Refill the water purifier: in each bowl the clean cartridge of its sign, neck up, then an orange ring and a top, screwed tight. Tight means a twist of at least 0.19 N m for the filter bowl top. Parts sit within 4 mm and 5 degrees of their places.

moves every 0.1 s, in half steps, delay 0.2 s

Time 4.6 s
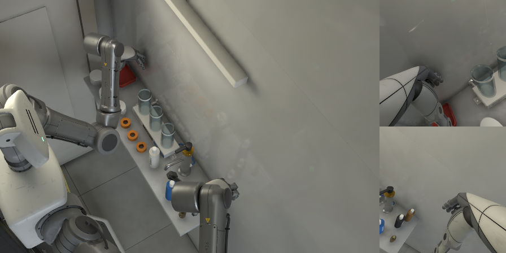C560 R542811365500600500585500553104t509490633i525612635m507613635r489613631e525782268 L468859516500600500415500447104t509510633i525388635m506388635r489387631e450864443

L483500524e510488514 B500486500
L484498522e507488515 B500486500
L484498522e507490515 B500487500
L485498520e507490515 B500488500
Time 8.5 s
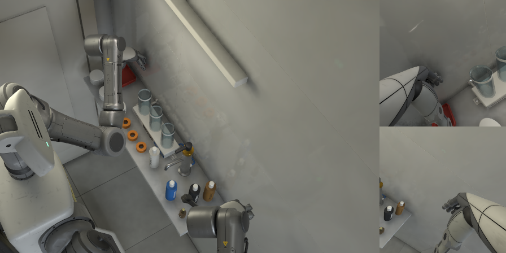C560 R550812351500600500585500553104t509490633i525612635m507613635r489613631e532766250 L469860516500600500415500447104t509510633i525388635m507387635r489387631e455841428

R496496501
R496496501e501498503 Le499492497
Re502500501
Re501502503 Le500496500
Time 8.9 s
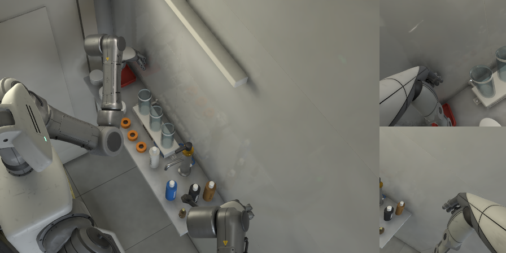C560 R550812351500600500585500553104t509490633i525612635m507613635r489613631e531764250 L469860516500600500415500447104t509510633i525388635m507387635r489387631e454839427

hold
hold
hold
Lm499500500
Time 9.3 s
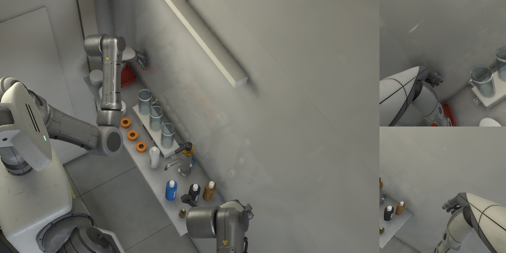C560 R550812351500600500585500553104t509490633i525612635m507613635r489613631e531764250 L469860516500600500415500447104t509510633i525388635m507387635r489387631e454838427

Lm500499500r500507501
Lm500499500r499535497
L497498501i501500500m501500500r499564471
Lr500557450
Lr500528448
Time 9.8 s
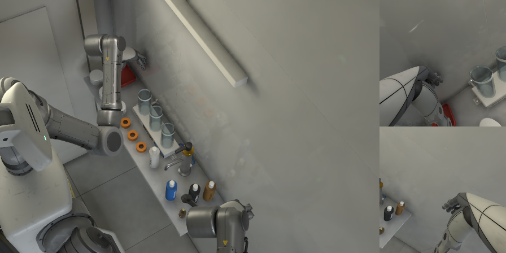C560 R550811351500600500585500553104t509490633i525612635m507613635r489613631e531764250 L469860516500600500415500447104t509510633i525388635m506388636r488414630e454838427

Lr500505471
Lm500499500r501499490
Lr501499497
Lr501500498e486510504
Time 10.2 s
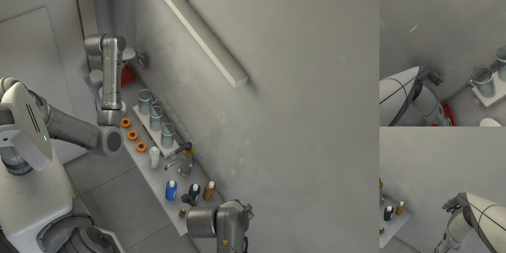C560 R550811351500600500585500553104t509490633i525612635m507613635r489613631e531764250 L469860516500600500415500447104t509510633i526388635m507388636r488457574e454838427

L497498501e454532509
Lm500499499e424548518
Lm500498499e409550523
Le405546528
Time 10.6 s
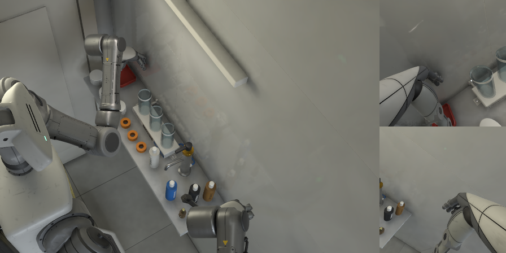C560 R550811351500600500585500553104t509490633i525612635m507613635r489613631e531764250 L469859516499600500415499447104t509510633i526388635m507388636r489457571e445844428

Le401540533
Le397532540
Le395524546
Le394516550
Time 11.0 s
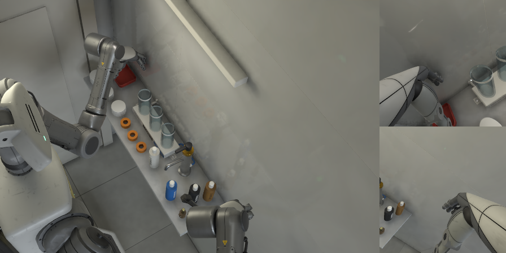C560 R550811351500600500585500553104t509490633i525612635m507613635r489613631e531764250 L469859516499600500415499447104t509510633i526388635m507388635r489457571e425852435

Le394506556
Lm500498500e394496560
R498498499 Le395486565
Le397476570
